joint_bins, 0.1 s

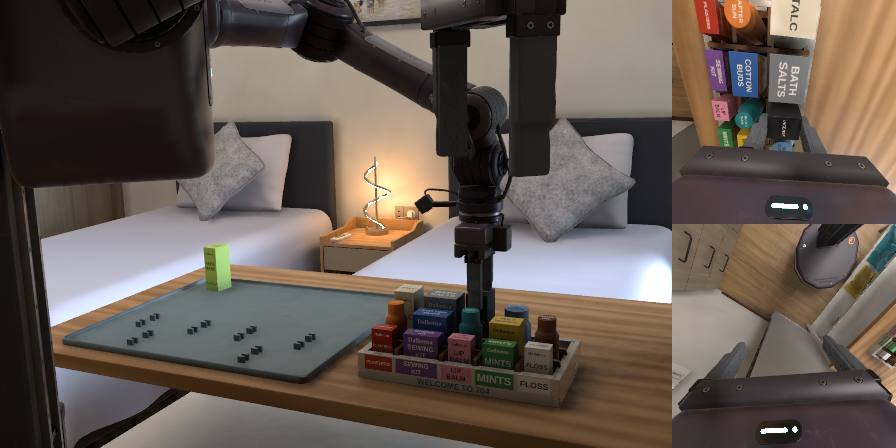R joints 26 134 -15 135 -70 39 126, 290 -385 404, 0 0 -100, 0 100 0, 110. L joints 90 35 -120 76 -60 7 95, 541 240 107, 0 0 -100, 63 78 0, 43. Torso joints 880. Base. Camera 105 -828 448, 19 96 -19, 98 -20 -4

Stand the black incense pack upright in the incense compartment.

128 128 128 128 128 128 128 255 127 128 128 127 129 128 128 134 128 128 128 128
